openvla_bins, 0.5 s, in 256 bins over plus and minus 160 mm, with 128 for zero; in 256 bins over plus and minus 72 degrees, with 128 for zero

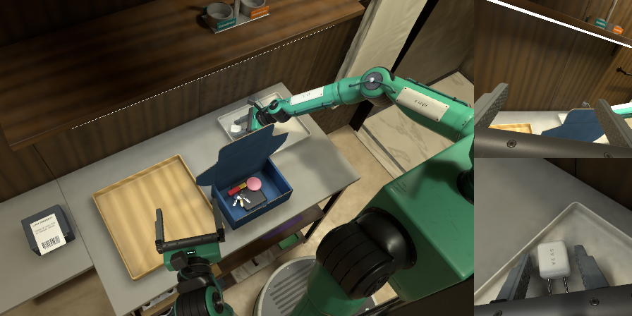R 0 -116 1543, -76 27 59, 10 -85 52, 54. L -108 113 845, -18 -81 55, 98 -18 6, 110. Base. Camera 1286, 9 -51 -85

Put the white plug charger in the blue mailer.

128 128 128 128 128 128 67 128 128 128 128 128 128 255 128 128 128
